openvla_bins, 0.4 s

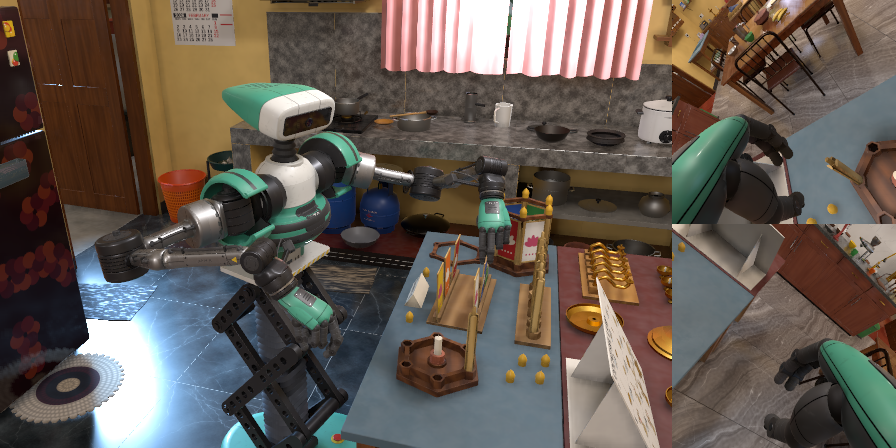R -39 244 1187, 1 92 40, 95 11 -29, 34, tips 15 22 124, 24 71 125, 6 71 125, -10 40 66, -21 39 60. L 372 76 1487, 6 93 36, 17 -36 92, 38, tips 15 -20 124, 23 -73 125, 6 -73 125, -10 -41 66, -22 -39 60. Base. Camera 1031, -2 -92 -40

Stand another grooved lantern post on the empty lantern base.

128 128 128 128 128 128 92 128 128 128 128 128 128 128 128 128 128 128 128 128 128 128 172 103 173 126 75 106 101 128 128 128 128 128 128 128 128 128 128 128 128 128 128 128 128 128 128
